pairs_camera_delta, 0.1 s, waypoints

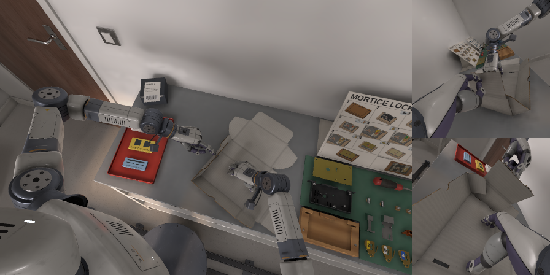R 144 178 943, 4 41 91, -74 -60 30, 96, tips 15 -8 123, 21 106 124, 4 107 125, -13 107 122, -28 104 102. L -30 60 897, 32 62 71, -95 16 28, 0, tips 32 -78 95, 29 -111 121, 5 -40 64, -10 -38 59, -22 -37 54. Base. Camera 946, -4 -44 -90

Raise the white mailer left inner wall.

R: position x=+0 y=+7 z=+10 rotation rx=-1.9 ry=+0.8 rz=-0.4 grip=-1 thumb thumb_x=+1 thumb_y=+0 thumb_z=+0 index index_x=+0 index_y=+0 index_z=+0 middle middle_x=-1 middle_y=+4 middle_z=+0 ring ring_x=+0 ring_y=+0 ring_z=+0 little little_x=+0 little_y=+0 little_z=+0 | L: position x=-16 y=-12 z=+5 rotation rx=-0.3 ry=-0.2 rz=-0.1 thumb thumb_x=+1 thumb_y=+0 thumb_z=+0 index index_x=-1 index_y=+1 index_z=+0 middle middle_x=+0 middle_y=+0 middle_z=+1 ring ring_x=+0 ring_y=+0 ring_z=+0 little little_x=+0 little_y=+0 little_z=+0 | base forward=+0 left=+0 turn_left=+0.0
